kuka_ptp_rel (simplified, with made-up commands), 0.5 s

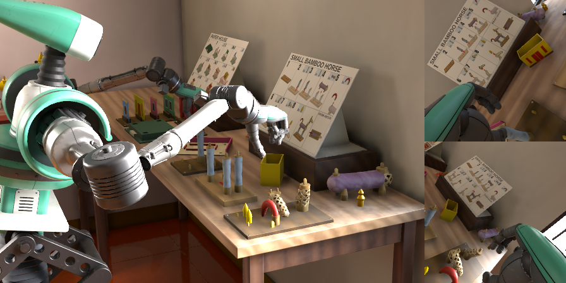R joints 61 87 -34 121 -90 46 -172, 533 -268 213, 30 16 -94, 83 44 34, 40, tips 15 19 124, 23 74 125, 6 75 125, -10 40 66, -21 39 59. L joints 67 70 -43 118 57 -68 19, 571 280 144, 21 17 -96, -92 35 -14, 32, tips 15 -23 125, 24 -70 125, 6 -70 125, -10 -40 66, -21 -39 60. Torso joints 164. Base. Camera -107 -1527 635, 35 89 -28, 93 -38 -3

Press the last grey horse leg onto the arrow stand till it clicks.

R: GRIP(40.3)
L: PTP_REL {A1 -1.10, A2 1.69, A3 -0.15, A4 -2.12, A5 2.06, A6 3.18, A7 -8.00}
L: GRIP(32.6)
